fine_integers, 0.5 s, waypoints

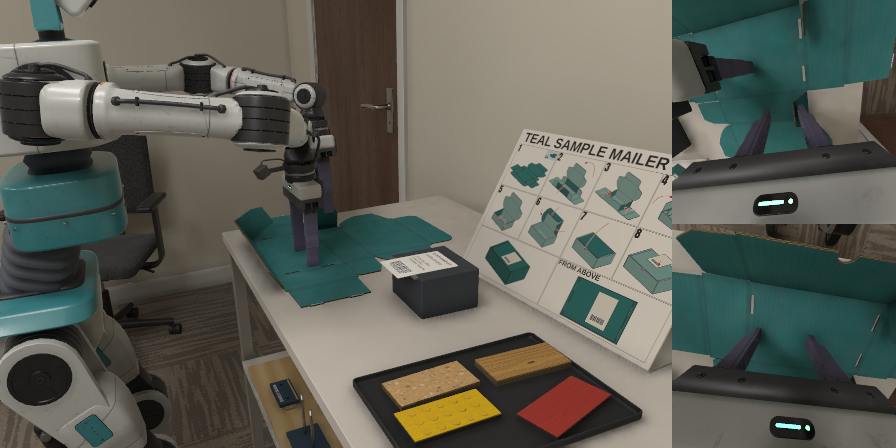R 481 -62 15, 0 0 -100, 2 100 0, 84. L 572 55 74, 1 -17 -99, 2 99 -17, 50. Base. Camera 146 -1130 462, 34 88 -33, 93 -37 -5
48117,-6204,1477,293,31403,12,8397,57192,5458,7411,376,31187,-2675,5035,0,0,0

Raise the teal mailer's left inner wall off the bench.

47994,-6320,79,155,31468,54,8412,53397,15699,8824,363,31288,-2212,5035,-3,1,0
